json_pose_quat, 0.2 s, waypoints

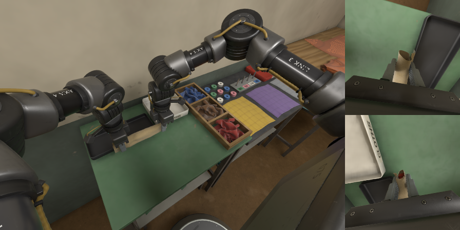R 551 -63 70, 0 0 -100, -100 7 0, 19. L 568 121 70, 0 0 -100, 100 -7 0, 32. Base. Camera 198 175 615, 52 -43 -74, -60 -80 5
{"right": {"position": [0.551, -0.063, 0.070], "rotation": [0.001, 0.682, -0.731, -0.001], "gripper": 0.019}, "left": {"position": [0.568, 0.121, 0.070], "rotation": [0.002, 0.732, 0.682, -0.002], "gripper": 0.032}, "base": [0.000, 0.000, 0.000]}

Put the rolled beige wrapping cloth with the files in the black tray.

{"right": {"position": [0.572, -0.048, 0.070], "rotation": [-0.001, 0.682, -0.731, 0.000], "gripper": 0.017}, "left": {"position": [0.587, 0.136, 0.070], "rotation": [0.002, 0.729, 0.684, -0.002], "gripper": 0.030}}
